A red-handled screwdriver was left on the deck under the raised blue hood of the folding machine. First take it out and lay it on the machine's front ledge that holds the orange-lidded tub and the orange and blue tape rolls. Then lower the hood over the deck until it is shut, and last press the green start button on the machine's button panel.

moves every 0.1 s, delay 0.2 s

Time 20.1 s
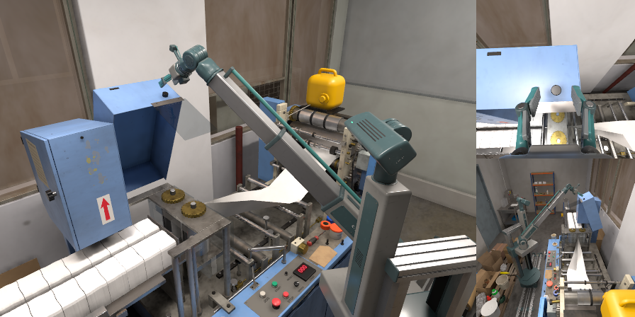C525 R425567580440553560571500571056e476554539

R499501501
R496507504
R493514508
R490519510
R489520510
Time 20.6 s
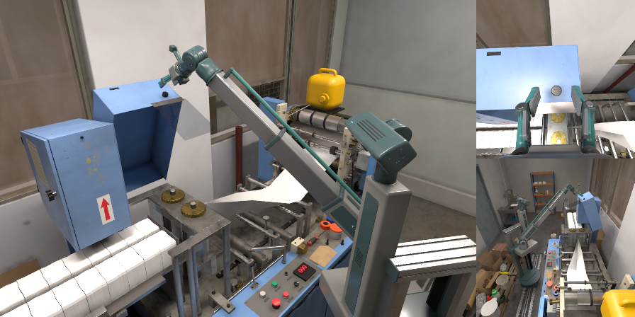C525 R424568580440553560571500571056e476555539

R491517508
R493515506
R495513506
R496511505
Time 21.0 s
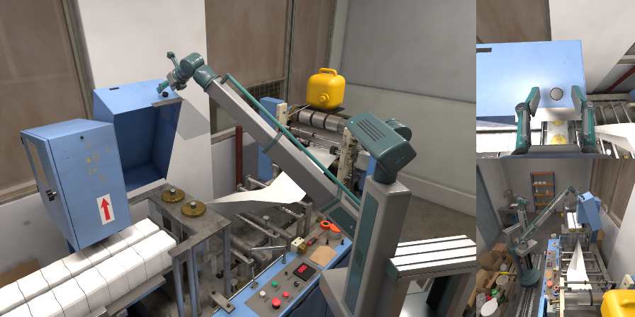C525 R421576584440553560571500571056e473562542

hold
R499502501
hold
R500500500500499500460
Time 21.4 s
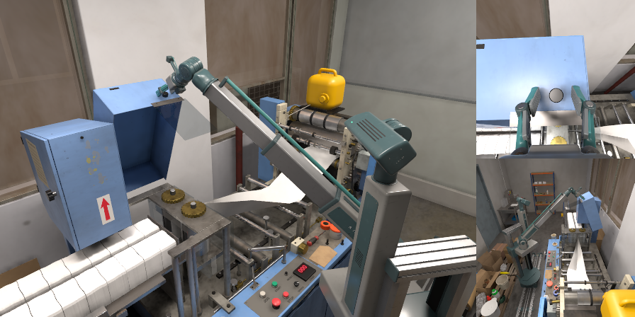C525 R420578585440553560571500571056e472564544

R500500500500499500460
R500500500500500500460
R500500500500500500460
hold
hold
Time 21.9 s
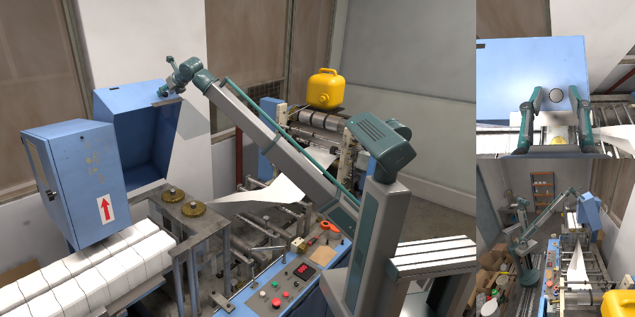C525 R420578585440553560570500571034e472564544

hold
hold
hold
hold
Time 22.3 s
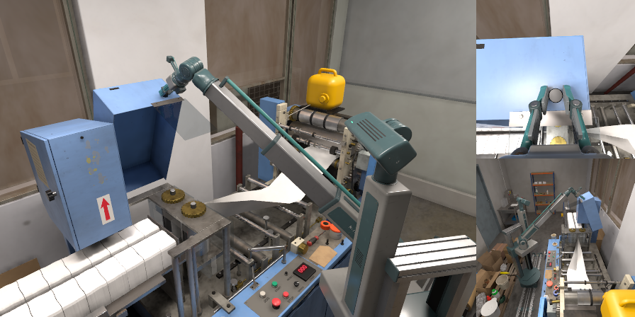C525 R420578585440553560570500571026e472564544

R503503495500500501500
R508506490501500502500
R515510483503500504500
R521514478504500505500
R527519472506500506500
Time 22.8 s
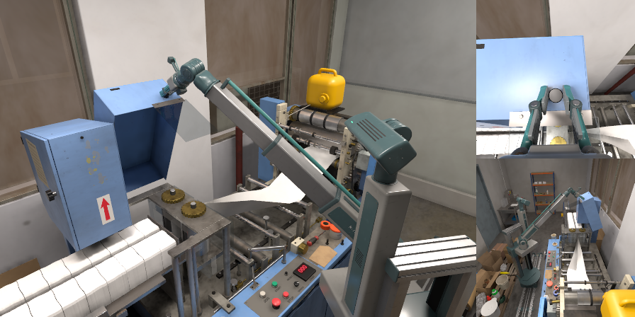C525 R422580583439550561570500571026e475567541

R532524467507500507500
R535529464508500508500
R537533462508500509500
R538536461508500509500
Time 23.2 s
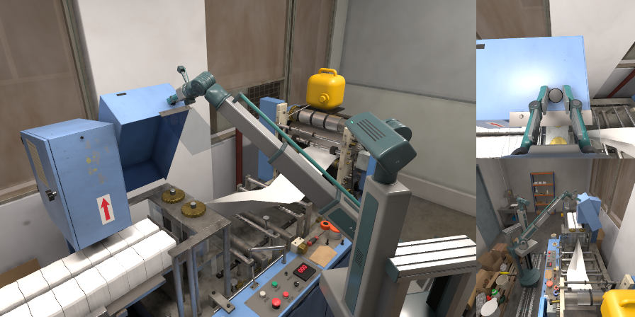C525 R433587572435540565570500571026e488580529

R537539462509500509500
R536541463509500509500
R535543465509500509500
R533545466509500509500
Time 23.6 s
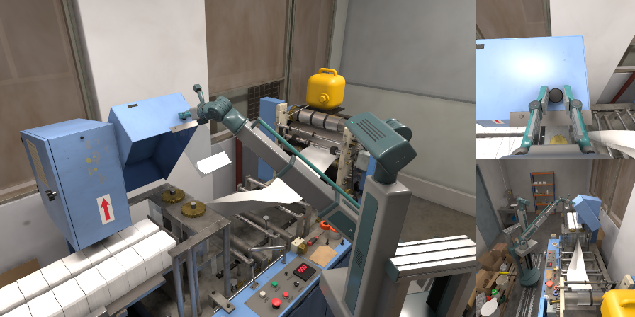C525 R446600559431525568571500571026e504601515

R532546468509499509500
R530548469509499510500
R529549471509499510500
R527551472509499510500
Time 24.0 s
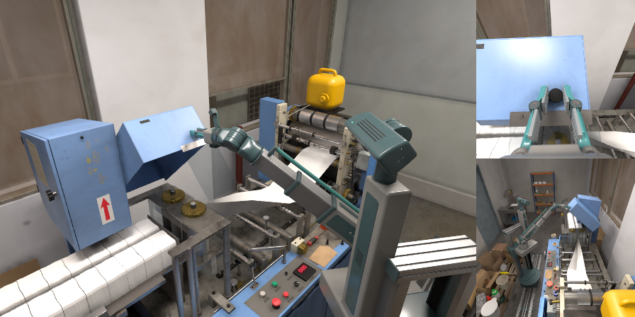C525 R458616547430510570571500571026e518625503

R526552474509499509500
R524554476509499509500
R523555477510499509500
R521557479510499509500
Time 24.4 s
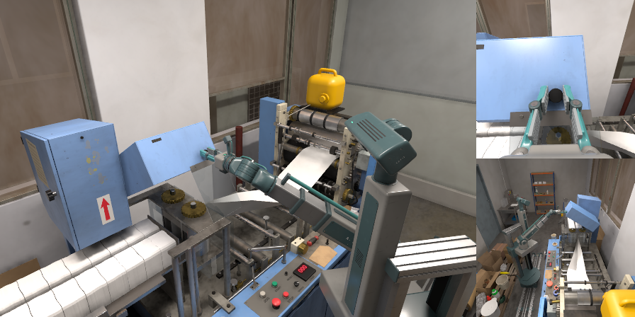C525 R468634537429494571571500571026e530650494

R519557481510499509500
R517557483509500509500
R515555485509500508500
R513554487509500508500
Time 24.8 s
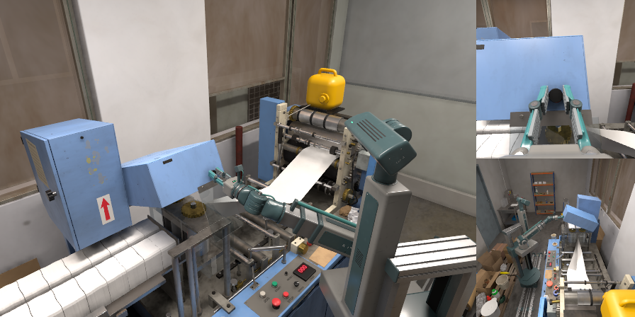C525 R475655530431478569571501571026e538675488

R511551490508500508500
R509549491508500507500
R507546493508500507500
R506543495507500506500
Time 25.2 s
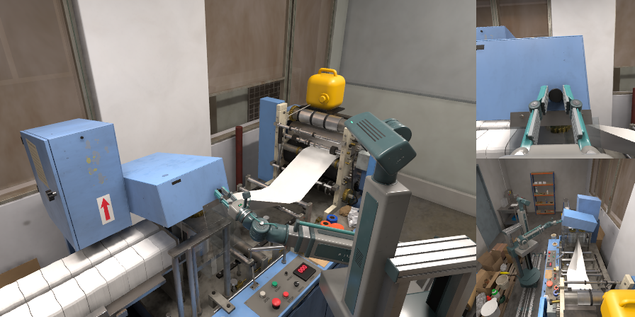C525 R480674525434465566571501571026e543697485

R504539496507500506500
R503535497506500505500
R502531498506500505500
R501527499505500504500
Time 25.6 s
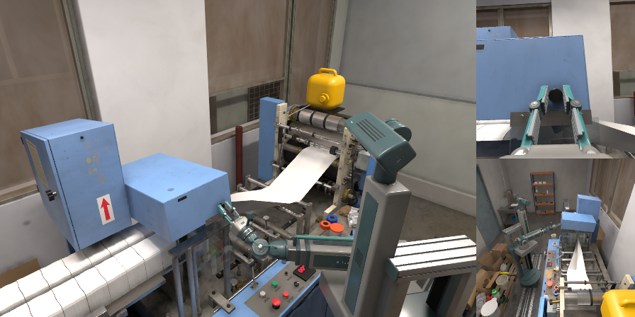C525 R483689523437455563570500571026e544714484

R500523500505500504500
R500518500504500504500
R500515501504500503500
R499511501503500503500
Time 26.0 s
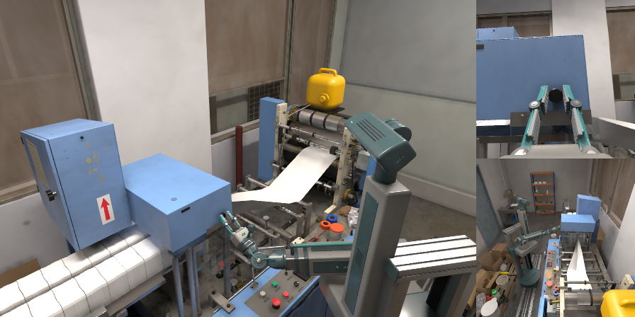C525 R483699522439449561570500571026e543725485

R499509501503500502500
R499506501503500502500
R499504502
R499502502502500502500
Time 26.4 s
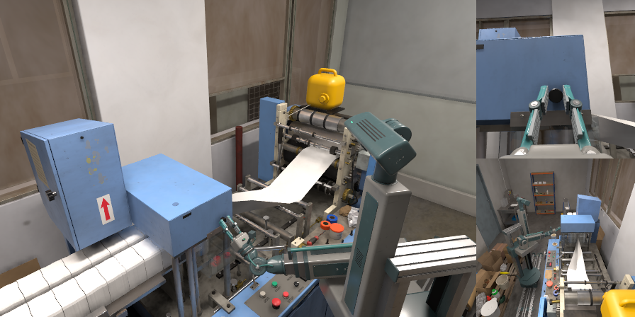C525 R484704522440447560570500571026e542730485

R498500502
R498499502
R498499502502500501500
hold
